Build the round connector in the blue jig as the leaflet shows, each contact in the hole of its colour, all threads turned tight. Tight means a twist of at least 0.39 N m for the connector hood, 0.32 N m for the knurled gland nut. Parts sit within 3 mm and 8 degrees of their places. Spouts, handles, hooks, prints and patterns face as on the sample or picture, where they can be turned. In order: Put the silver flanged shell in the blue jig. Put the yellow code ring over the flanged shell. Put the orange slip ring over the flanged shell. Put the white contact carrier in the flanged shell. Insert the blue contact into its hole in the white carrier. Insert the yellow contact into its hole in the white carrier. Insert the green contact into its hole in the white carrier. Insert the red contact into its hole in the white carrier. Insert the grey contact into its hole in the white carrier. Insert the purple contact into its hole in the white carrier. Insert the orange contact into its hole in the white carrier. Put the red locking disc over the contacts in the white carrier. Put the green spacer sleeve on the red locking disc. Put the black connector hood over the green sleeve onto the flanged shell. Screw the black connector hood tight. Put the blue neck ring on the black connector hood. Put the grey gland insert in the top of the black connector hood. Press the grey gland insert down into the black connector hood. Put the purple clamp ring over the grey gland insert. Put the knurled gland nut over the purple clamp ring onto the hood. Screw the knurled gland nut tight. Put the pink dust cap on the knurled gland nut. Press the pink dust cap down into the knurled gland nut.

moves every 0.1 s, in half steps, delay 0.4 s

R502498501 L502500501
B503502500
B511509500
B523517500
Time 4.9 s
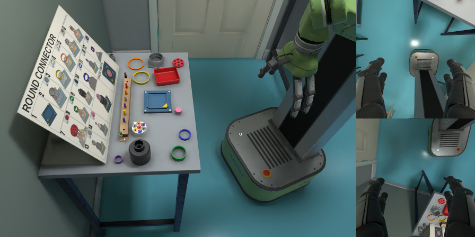C554 R547637515500600500540500408126t518426647i518574647m482574647r482426647e611602482 L581637377500600500460500592126t518574647i518426647m482426647r482574647e652598391

R497500491 B533525500
B541531500
B547536500
B549537499
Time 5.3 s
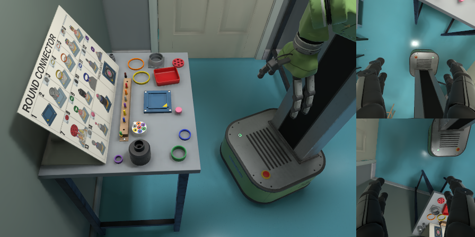C554 R546637513500600499540499408126t518426647i518574647m482574647r482426647e610602480 L579636375500600499460500592126t518574647i518426647m482426647r482574647e651598389

B547536499
B543533500
B536528500
B527521500
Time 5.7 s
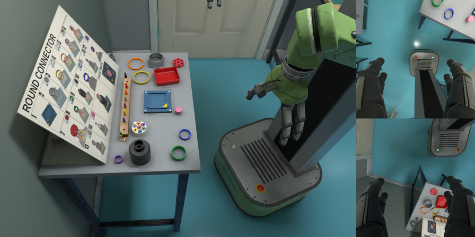C554 R534637491500600500540500408126t518426647i518574647m482574647r482426647e600602462 L567637353500600500460500592126t518574647i518426647m482426647r482574647e641598371

L504496506 B517513500
hold
R504500508
hold
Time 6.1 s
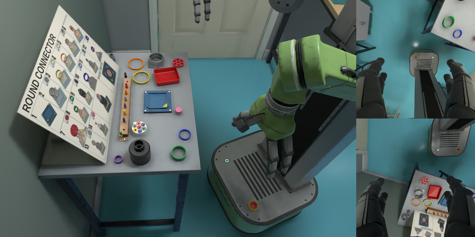C554 R523637471500600500539500408126t518426647i518574647m482574647r482426647e588602441 L556637333500600500460500592126t518574647i518426647m482426647r482574647e629598350

hold
hold
hold
hold
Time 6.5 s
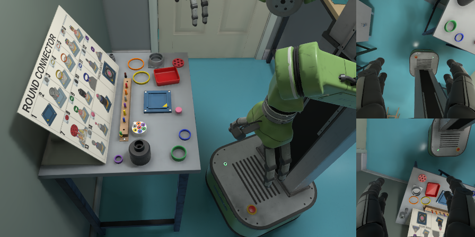C554 R521637469500600500540500408126t518426647i518574647m482574647r482426647e585602436 L555637331500600500460500592126t518574647i518426647m482426647r482574647e627597346

hold
hold
hold
L504500501
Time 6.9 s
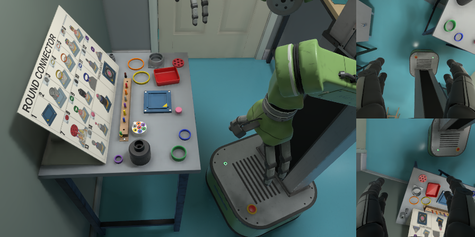C554 R521637469500600500540500408126t518426647i518574647m482574647r482426647e585602437 L555637331500600500460500592126t518574647i518426647m482426647r482574647e627598346

R502510501e500512500 L502512501e500512500
R501526498e500528500 L501526498e500528500
R501536498e500536500 L501536498e498536499
R500532500e500532500 L500532500e500532500
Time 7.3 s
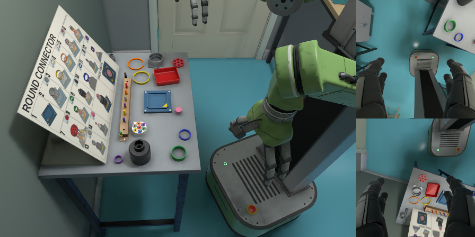C554 R521637469500600500540500408126t518426647i518574647m482574647r482426647e585602437 L555637331500600500460500592126t518574647i518426647m482426647r482574647e627598346

R502518501 L502518501e500518500
hold
hold
hold
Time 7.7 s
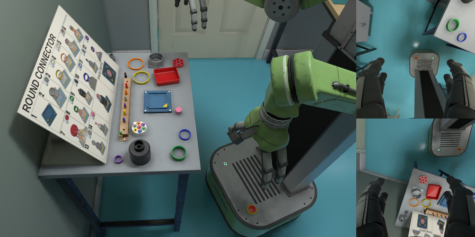C554 R521643469500600500540500408126t518426647i518574647m482574647r482426647e585607437 L555643331500600500460500592126t518574647i518426647m482426647r482574647e627603346

hold
R489506494500522500500t500501500i500499500m500499500r500501500 L499500496
R477518488500548500500t500507500i500494500m500494500r500506500 L499500489
R458534480500572500500t500512500i500488500m500488500r500512500e474524510 L499500485
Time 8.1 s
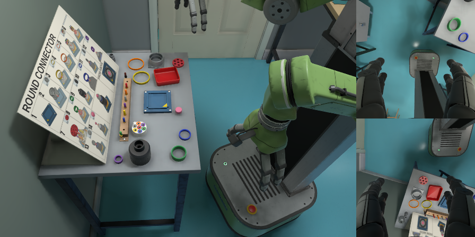C554 R521645469500600500539500408126t518426647i518574647m482574647r482426647e585609437 L555644331500600500460500592126t518574647i518426647m482426647r482574647e627605346

R442546473500586500500t500511500i500489500m500489500r500511500 L497498482
R432552470500590500500t500509499i500489499m500489499r500511499e456530511 L497498478
R426556468499592502500t500506500i500489500m500489500r500511500 L496500473
R427560466501592503500t500505500i500489500m500489500r500511500e452532505 L496500473e494498498
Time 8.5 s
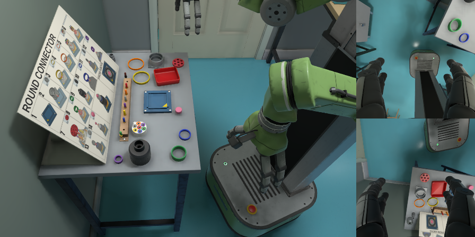C554 R518647467500600500516500401123t518430647i518570647m482570647r482430647e584612437 L555644329500600500460500592126t518574647i518426647m482426647r482574647e626605346

R431558467501592503500t500505500i500488500m500488500r500512500 L498500474
R445556474501592503500t500507500i500489500m500489500r500511500 L498498474
R462552481501590504500t500508500i500489500m500489500r500511500 L497498472
R480542489499578504500t500508500i500488500m500488500r500512500 L499500472
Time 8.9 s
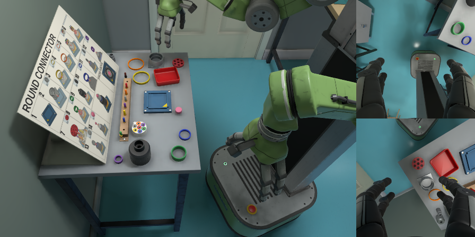C554 R502659461501600500451500413097t518442647i518555647m482555647r482445647e574618440 L553644325500600500460500592126t518574647i518426647m482426647r482574647e624605345

R493528496499560502500t500509500i500490500m500490500r500510500 L498500474
R500514500499534502500t500509500i500495500m500495500r500505500 L499500477
Rt500509500i500497500m500497500r500503500 L498498480
R503500499t500501500 L499498485
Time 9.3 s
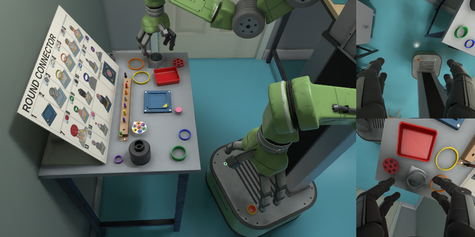C554 R491672455501600500407501462076t518450647i518542647m482542647r482458647e565625440 L552644319500600500460500592126t518574647i518426647m482426647r482574647e622604344

R503500499t500508499i500484497m500484497r500516497 L500498487
Rt500502500i500499500m500499500r500501500
Rt500505500
L502500501
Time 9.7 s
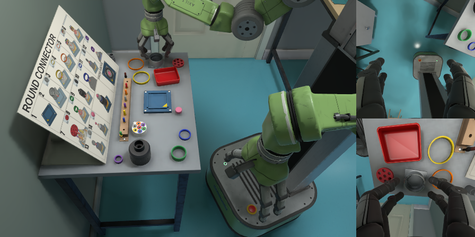C554 R491674455500600500402500483058t518461647i518535647m482535647r482465647e565627440 L551644314500600500460500592126t518574647i518426647m482426647r482574647e620603343

hold
hold
hold
L504500499
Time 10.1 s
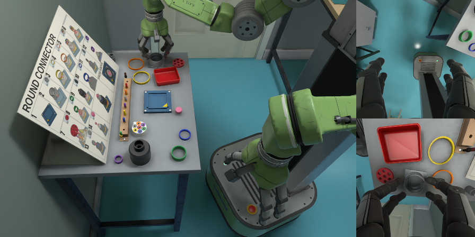C554 R491675455500600500402500482051t518465647i518532647m482532647r482468647e565627440 L551644313500600500460500592126t518574647i518426647m482426647r482574647e619603343

R504498499
hold
R502498501
L502498501
hold
R502504501
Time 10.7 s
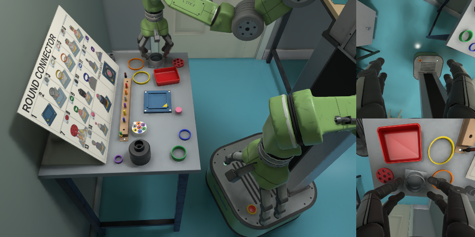C554 R491675455500600500402500482051t518466647i518533647m482533647r482467647e565627440 L551644313500600500460500592126t518574647i518426647m482426647r482574647e619603343

R504516501
R504526501
R502526501
R502520501
hold
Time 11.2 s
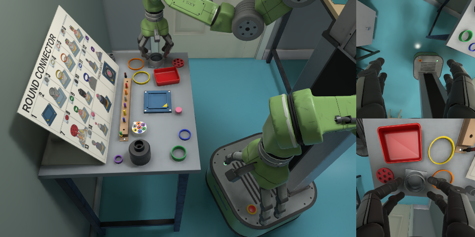C554 R491675455500600500402500482051t518466647i518533647m482533647r482467647e565627440 L551644313500600500460500592126t518574647i518426647m482426647r482574647e619603343

R503502499
hold
hold
R502498501
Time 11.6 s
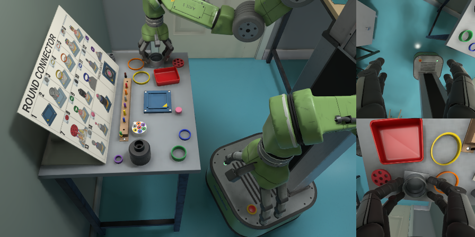C554 R491680455500600500402500482051t518466647i518533647m482533647r482467647e566629440 L551644313500600500460500592126t518574647i518426647m482426647r482574647e619603343

hold
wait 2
Rt500505500i500495500m500495500r500505500
hold
Rt500505500i500495500m500495500r500505500
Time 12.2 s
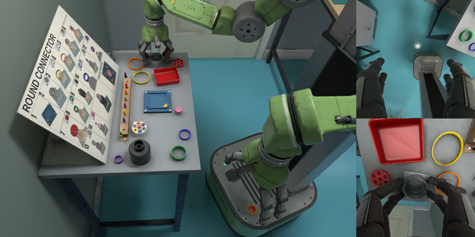C554 R491681455500600500402500482051t518466647i518533647m482533647r482467647e566629440 L551644313500600500460500592126t518574647i518426647m482426647r482574647e619603343

Rt500505500i500495500m500495500r500505500
Rt500505500i500494500m500494500r500505500
Rt500501500i500498500m500498500r500502500
Rt500507498i500489497m500489497r500511497
Rt500514495i500480493m500480493r500520493
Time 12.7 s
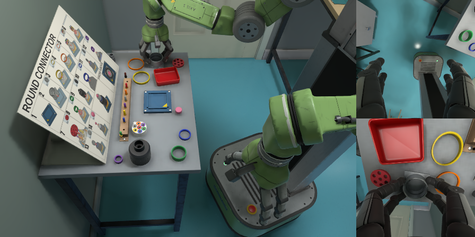C554 R491681455500600500402500482041t518471647i518529647m482529647r482471647e566629440 L551644313500600500460500592126t518574647i518426647m482426647r482574647e619603343

Rt500518493i500474490m500474490r500526490
Rt500517494i500475491r500525491
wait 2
R503480497500474500500m500476492
R502464492500446500500
R503456478502422501500
R505458459502404501500
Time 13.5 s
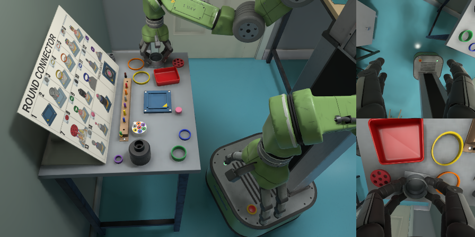C554 R491681455500600500402500482036t519474646i518526646m482526646r482474646e566629440 L551644313500600500460500592126t518574647i518426647m482426647r482574647e619603343

R505468445500396500500
R506480437500396500500
R505490434500394500500
R505496434501396498500
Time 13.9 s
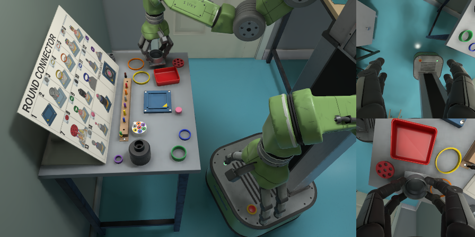C554 R491675453500600500414500449036t519474646i518526646m482526646r482474646e566627440 L551644313500600500460500592126t518574647i518426647m482426647r482574647e619603343

R505498434501396498500
R505496434498396499500
R507496433498396499500
R507498433500396500500
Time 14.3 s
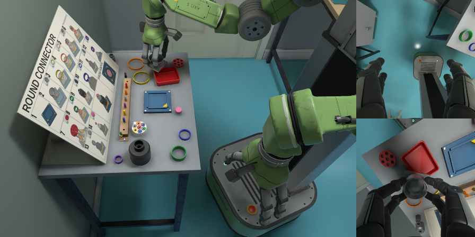C554 R492670440499600501475500403036t519474646i518526646m482526646r482474646e568624437 L551644313500600500460500592126t518574647i518426647m482426647r482574647e619603343

R505500434500396500500
R505500434498396499500e496484486
R504506436498396499500e496486486
R504516442498398499500e496492486
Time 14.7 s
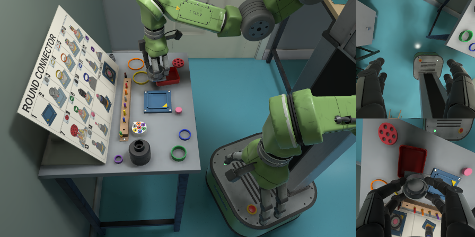C554 R493670425500600501551501414036t519474646i518526646m482526646r482474646e568622434 L551644313500600500460500592126t518574647i518426647m482426647r482574647e619603343

R504524461498414499500e499500491
R504524480499434502500e501502496
R504516495499462502500
R502504501
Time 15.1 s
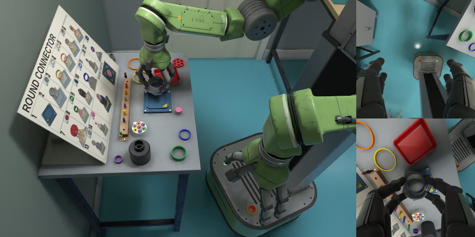C554 R494671411500600501597500475036t519474646i518526646m482526646r482474646e567619431 L551644313500600500460500592126t518574647i518426647m482426647r482574647e619603343

hold
hold
hold
R504504501500498500500
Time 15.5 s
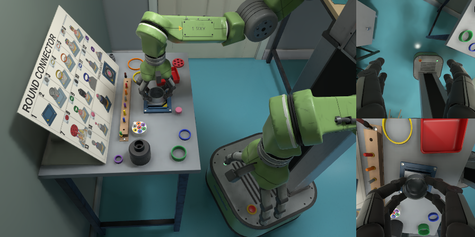C554 R494676405500600501597500524036t519474646i518526646m482526646r482474646e567619430 L551644313500600500460500592126t518574647i518426647m482426647r482574647e619603343

R506508502500496500500
R504512501500496500500
R502514501
R502510501
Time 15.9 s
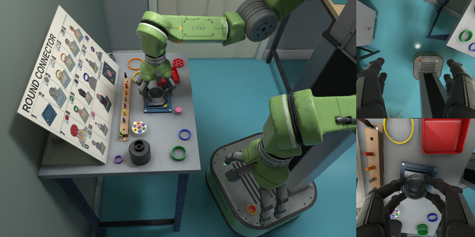C554 R494676406500600500597500525036t519474646i518526646m482526646r482474646e567620430 L551644313500600500460500592126t518574647i518426647m482426647r482574647e619603343

hold
hold
Rt499508498i501487497m501487497r501512497
R501500503t500501500i500499500m500499500r500501500
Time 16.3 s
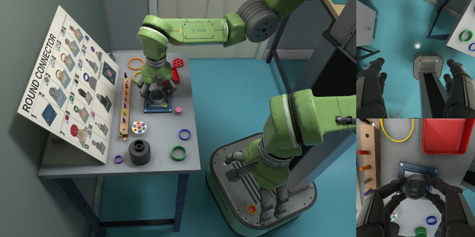C554 R495679406500600500596500527036t519474646i518526646m482526646r482474646e568620430 L552644313500600500460500592126t518574647i518426647m482426647r482574647e619603343

Rt500499500i500501500m500501500r500499500
R502500501t500499500i500501500m500501500r500499500
R502498501t500498500i500501500m500501500r500498500
R501492503500504500500t500497500i500502500m500502500r500498500
R498478506500524500500t500491500i500509500m500509500r500491500
R493466515500548500500t499490500i500510500m500511500r500490500
R478468541500570500500t499493500i500508500m500508500r500492500
R463480568500586500500i500503500m500503500
